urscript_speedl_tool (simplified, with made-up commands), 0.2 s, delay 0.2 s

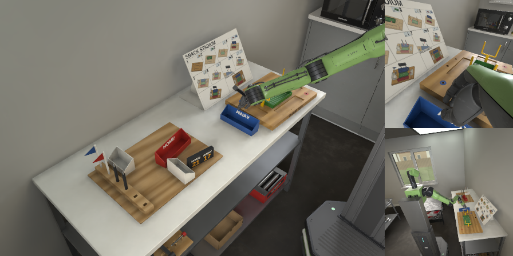R 224 960 1278, -36 90 26, 52 -4 85, 12, tips 15 34 124, 21 60 125, 4 61 125, -13 62 121. Base. Camera 1917, 0 65 76, 100 0 0

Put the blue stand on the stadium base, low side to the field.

speedl(in_tool([-0.039, 0.001, -0.033, -0.22, 0.09, 0.54]), a=5)
rq_move(223)
set_thumb([0.000, 0.000, 0.000])
set_index([0.000, 0.000, 0.000])
set_middle([0.000, 0.000, 0.000])
set_ring([0.000, 0.000, 0.000])
set_base([0.000, 0.000, 0.00])
